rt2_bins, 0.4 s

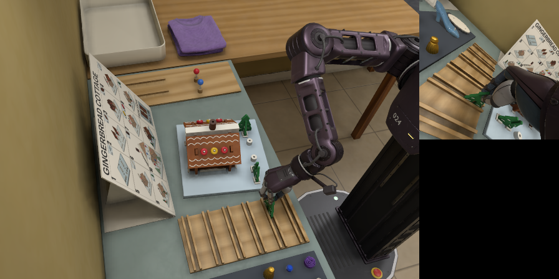R 497 55 928, 5 0 -100, 100 -7 5, 3, tips 12 31 105, 20 45 106, 5 47 105, -9 34 54, -18 33 49. Base. Camera 818 435 1750, -20 -58 -79, -96 26 5

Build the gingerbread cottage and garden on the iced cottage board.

0 128 128 131 128 128 128 255 128 128 128 128 127 127 128 128 128 128 128 127 128 128 127 128 128 128
